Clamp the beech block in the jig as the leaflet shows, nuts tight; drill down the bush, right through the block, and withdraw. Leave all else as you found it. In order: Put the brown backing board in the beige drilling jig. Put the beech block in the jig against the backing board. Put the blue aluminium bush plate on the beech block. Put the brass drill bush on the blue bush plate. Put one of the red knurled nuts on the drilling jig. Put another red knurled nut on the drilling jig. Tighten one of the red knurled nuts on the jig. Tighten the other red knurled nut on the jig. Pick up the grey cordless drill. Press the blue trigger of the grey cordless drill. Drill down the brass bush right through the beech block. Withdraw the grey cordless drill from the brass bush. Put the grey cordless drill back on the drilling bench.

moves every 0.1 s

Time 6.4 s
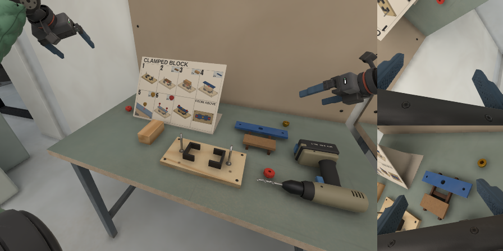C534 R604562386458563566591535524110e683568245 L396532427509575566405527483110e329576321 E528533

R500499499 L500498498
R500497499 L500497498
R500494498e499498504 L501494499e500493501
R501490498e499493503 L501490499e500488501
R501486499e499489503 L500485498e500484501
R500482499e498486504 L500481498e500481501
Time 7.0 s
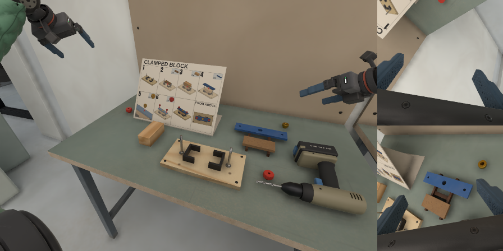C534 R604562386458563566591535524110e683568245 L396532427509575566405527483110e329576321 E528533

R500479498e498482504 L501478498e500477501
R500475498e499479504 L501475498e500474501
R501473499e498479505 L500473498e500473502
R500472499e498478505 L500471499e500472503
R500476499e498480504 L501475499e500474502
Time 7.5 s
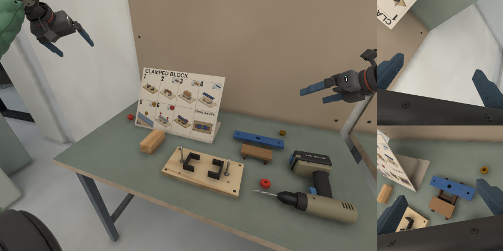C534 R603561386458563566591535525110e683567245 L395531427509575566405527483110e330575321 E528533

R501478498e499481504 L501478498e500476501
R501480498e499483504 L500479498e500478501
R501482498e498486504 L500482498e500481501
R500481499e498484504 L501480499e500479501
R500479499e498482504 L501478498e500477501
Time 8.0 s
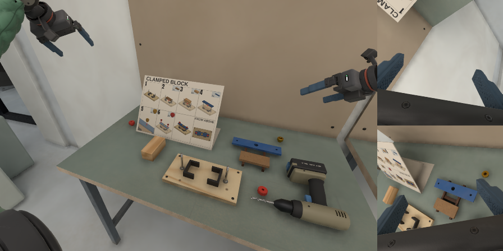C534 R603561386458563566591535524110e683567245 L396531427509575566405527483110e330575321 E528533

R500476498e498480504 L500476498e500474501
R500475498e498479504 L500475498e500474501
R501476498e498478504 L501475498e500474501
R501475499e498478504 L501474498e500473501
R501475499e498478505 L500474498e500472501
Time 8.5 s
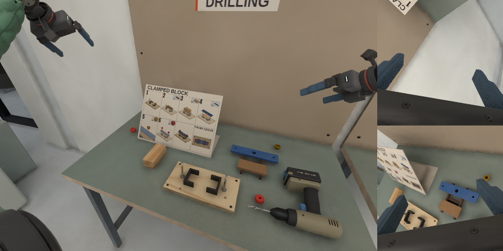C534 R604561386458563566591535524110e683567245 L396531426509575566405527483110e330575321 E528533

R500476498e498479505 L500475498e500473501
R500475498e498478505 L501475499e500473501
R500475498e498478505 L501475499e500473501
R500476499e498479505 L500476498e500474501
R501477499e498479504 L500476498e500475501
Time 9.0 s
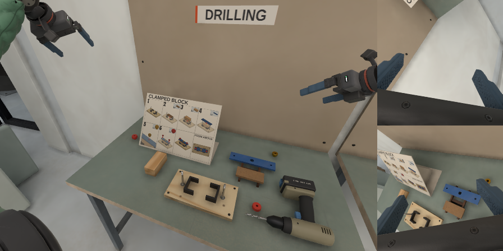C534 R603561386458563566591535524110e683567245 L395531427509575566405527483110e330576321 E528533

R501475498e498479504 L501475498e500473501
R501475498e498479504 L501475498e500473501
R500475498e498479505 L501474498e500473501
R500475498e498478505 L500474498e500472501
R500476498e498478505 L500475498e500473501
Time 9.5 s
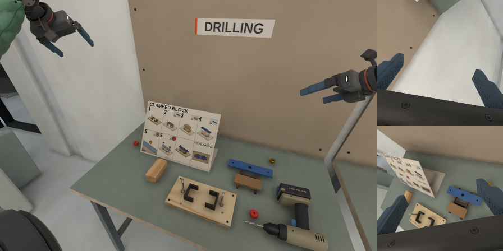C534 R603561386458563566591535524110e683568244 L396531426509575566405527483110e329576321 E528533

R500476498e498478505 L500475498e500473501
R500477498e498480505 L501477498e500474501
R501480499e498481504 L501480498e500477500
R501484499e498484504 L501484498e500481500
R501488498e498489504 L500487498e500484501
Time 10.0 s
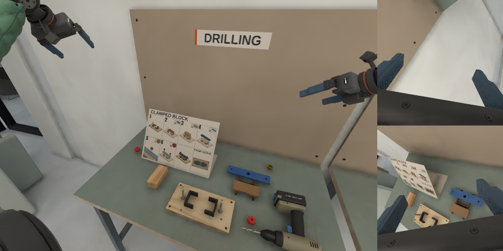C534 R603562386458563566591535524110e683568244 L396533426509575566405527483110e330577320 E528533

R500493498e498496505 L500492498e499489500
Le500494502
hold
hold
hold
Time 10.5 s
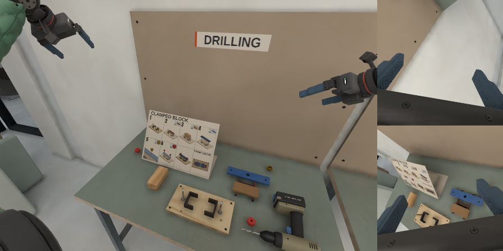C534 R603562386458563566591535524110e683568244 L395532426509575566405527482110e329577320 E528533

hold
B500502501
B499508504
B498518509
B496529513
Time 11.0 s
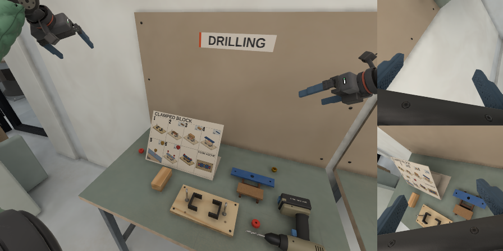C533 R602562386458562566590535525110e682568244 L395532427508575566405526482110e329577321 E528533

B495537517
B495542520
B494545522
B494544522
B495541520
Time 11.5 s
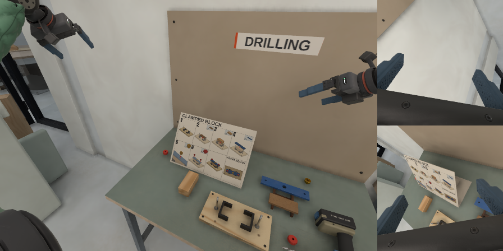C534 R603562386458563566591534524110e686568241 L395533426509575566405527482110e333577320 E528533

B496535517
B497526513
B498514508
hold
hold
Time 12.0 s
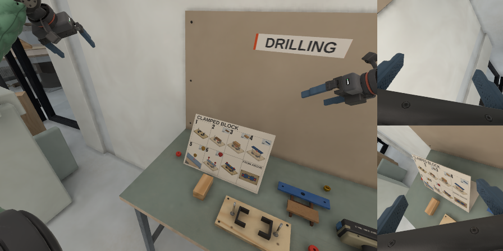C534 R605562385458563566591535524110e685568242 L397532426509575566405527483110e331576320 E528533

hold
hold
hold
hold
hold
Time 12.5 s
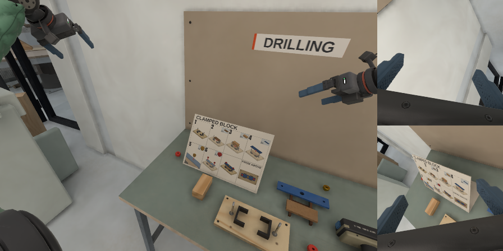C534 R603562386458563566591534525110e683568244 L395533426509575566405527482110e330577320 E528533

hold
hold
R501499498 L501498498 E491506
E468524
L499499499 E436547
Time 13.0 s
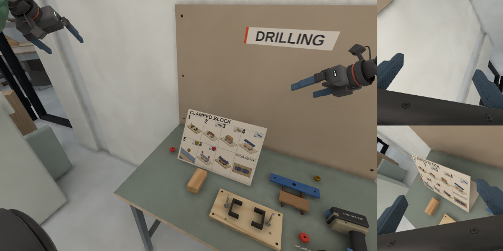C536 R592561393454563563589535530110e681567257 L382531420504575566407527476110e324576310 E525536

E410567
E403572
E419560
R502498498 E450537
hold
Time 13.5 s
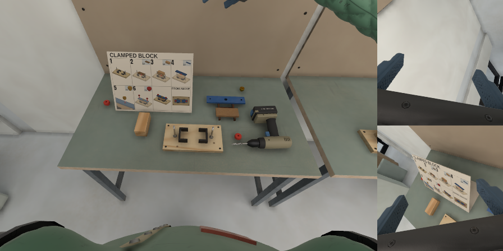C554 R519555420433563539569535563110e655561331 L316526361478575563424527441110e306570237 E501554

hold
hold
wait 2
L502498498
R502501498500499500496
R504508497501498498500
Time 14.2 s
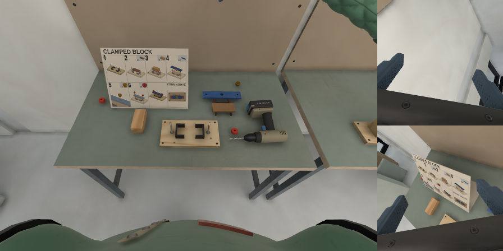C554 R517555421432563538568535565109e654561333 L314525358477575562425527440110e306570234 E500554

R507517496501496496489
R510528494502494494500
R512540493502492493488
R515552491502490491500
R518557491503488489493
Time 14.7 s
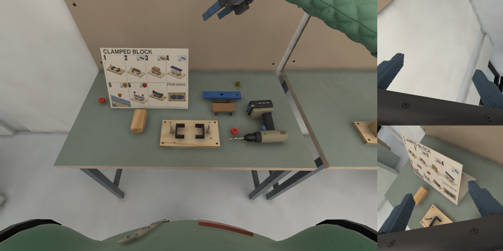C554 R521573418435569532563525574086e657567329 L314525358477575562425527440110e306570234 E500554

R519561490503486488500e505515492
R518561490503486489500e502515494
R519561489503486489500e502515494
R519561489502486489500
R519561490502485489500
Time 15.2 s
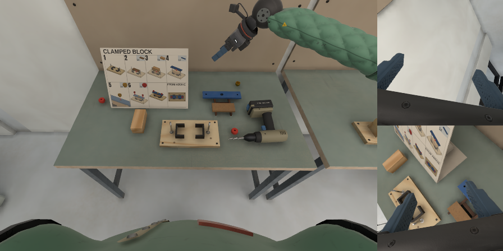C554 R531606413444581520545509589079e660575324 L314525358477575562425527440110e306570234 E500554

R518560490501485490497
R519562490501485490500
R518560490501485491500e496515499
R518559490501485492500e495514500
R518556490501486492500
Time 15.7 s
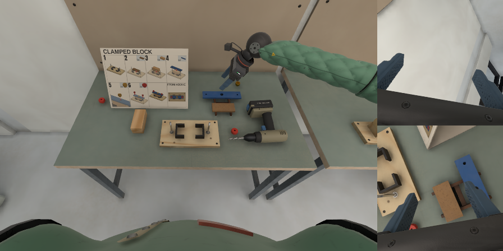C554 R540640408455589508519501598076e660583321 L314525358477575562425527440110e306570234 E500554

R516548491500487493500
R512539493500489494500
R508526495500493496500
R506516496500496497500
R504507498
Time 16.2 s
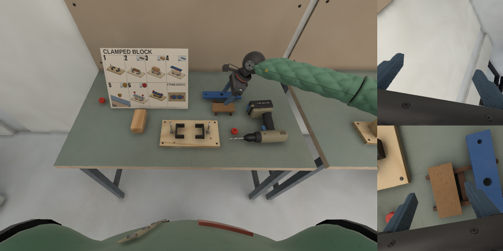C554 R545658405463593501502500600076e659588321 L314525358477575562425527440110e306570234 E500554

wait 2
R501498499
hold
R501498499
R501497498
hold
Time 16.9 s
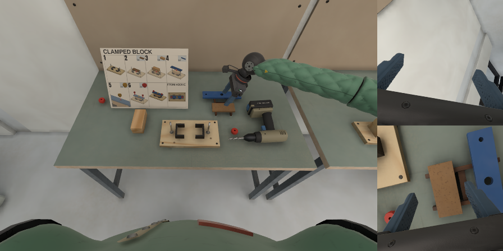C554 R546659405463593501502500600076e659588321 L314525358477575562425527440110e306570234 E500554

R501498499
hold
hold
R500506500
R499514501
R498522502
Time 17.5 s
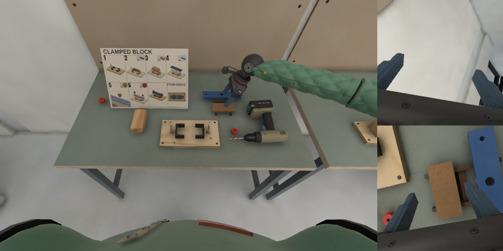C554 R545662406463593501502500600076e658589321 L314525358477575562425527440110e306570234 E500554

R498526502501499501500
R498527500
R500524500500500500500
R501519500e492507505
R501514499
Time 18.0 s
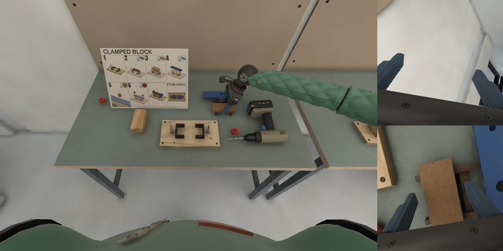C554 R544675407463593500501500600076e655595322 L314525358477575562425527440110e306570234 E500554

R501507499
hold
hold
R500499499500500500474
hold
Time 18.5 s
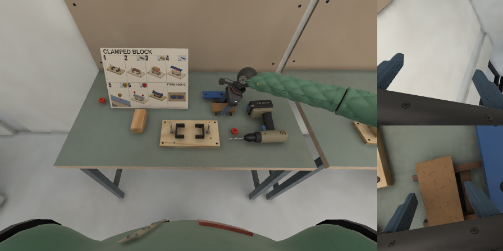C554 R544677407463593500502500600074e654595322 L314525358477575562425527440110e306570234 E500554

hold
hold
hold
R501498499501500500495
hold
hold
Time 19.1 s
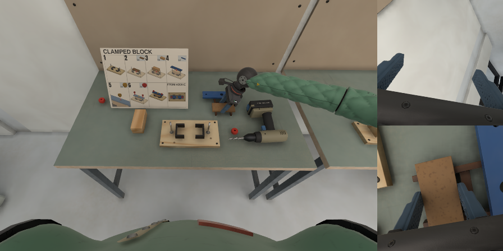C554 R544677407463593501502499600054e654595322 L314525358477575562425527440110e306570234 E500554

R501499499
R501498499 L502499499
R501492499 L503503504503499501500
R501483499 L505510509508497503500
R501472499 L506519516514495506500
R500463498 L508527521519495508496
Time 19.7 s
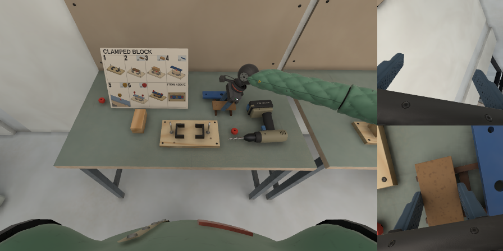C554 R544671406463593501502499600054e656593321 L315530363471566569426530440110e307575232 E500554

R497455496 L507537524524497509500
R491452491 L507546525528500510494
R478463479502500500500 L509548524527504510500e523561475
R466474469504500499500 L515550526526508511500
R460486463504499499500e490500511 L523546528522512510500
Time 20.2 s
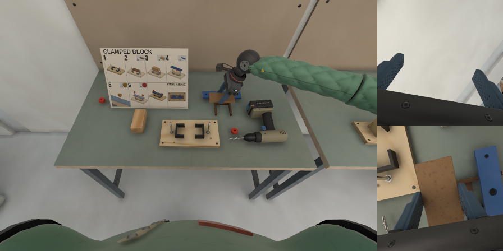C554 R535652399464593504502496600054e657587323 L319554377465524591419541458109e317605221 E500554

R457490461504499499500 L530545532519515509491
R457492462505500499500 L535538535515517508500
R457493462505500499500 L539536536512518507497e510519514
R458493461504499499500 L542533537511519506500e505511520
R460493462504499500500 L544532537510520504500e499502525
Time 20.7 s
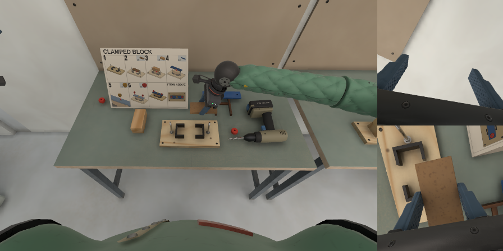C554 R512648379466593512501488599054e649590330 L338576396493495600407535495097e325620223 E500554

R466497468504500500500 L544530535508520504500
R474502475503500499500 L545531534508521504496
R485507485 L545531532507522503500
R495510493 L544532530505522503500
R501507498 L536529521502521503500
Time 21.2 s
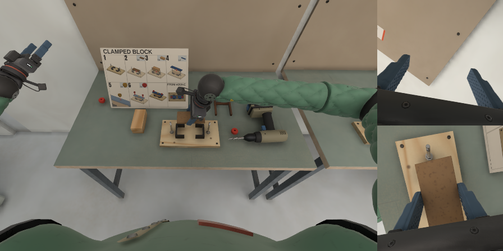C554 R500650368467593516500484599054e642595334 L362593414531483594410528534093e321612238 E500554

L530527513499521504500e481455537
L525526507498521505500e486461535
L525527502494521507496e490466534
L526528495487519509500e490463529
L528530489483519510494e491463526
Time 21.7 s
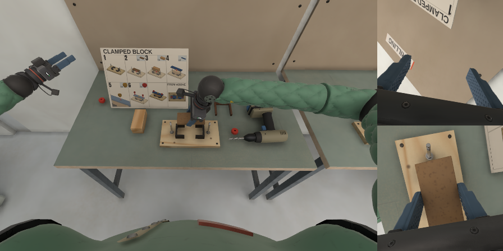C555 R500651368467593516500484599054e642595333 L377609418564495576427525563089e313593253 E500554

L529530485480515512500e494469523
L530530483478511514500e496474520
L531528481477508515500e498479519
L532525481479505515500e501489519
L532521482482501514500e502493518
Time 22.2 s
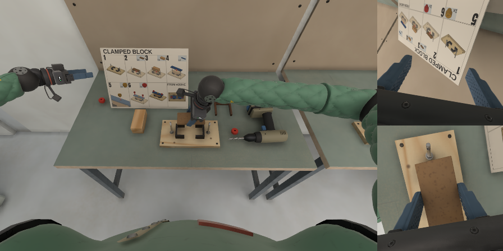C555 R500651368467593516500484599054e642595333 L393625409574536557433534566087e310578261 E500554

L534520482483500514496
L537519481484498514500
L540521480485496514500
L543524478485494514500
L540526479486491515500
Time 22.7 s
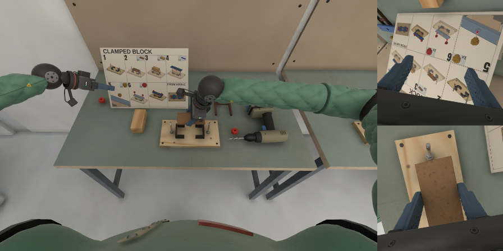C555 R500651368467593515500484599054e642595333 L413637399558568545421533552083e312576270 E500554

L537528479488488516495
L534529481492485516500
L532529483495482517500
L532526484499479516500
L530521486503479514500
